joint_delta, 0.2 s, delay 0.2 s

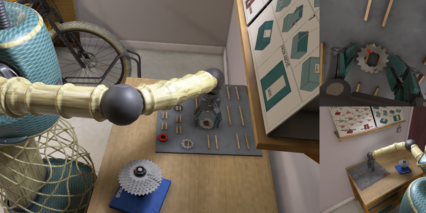R joints 106 15 62 83 109 69 -37, 823 46 30, 0 0 -100, -99 -12 0, 76. Torso joints 612. Camera 766 -997 1044, -10 73 -67, 99 15 1

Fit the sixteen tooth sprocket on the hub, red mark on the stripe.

R500498498499498502501483
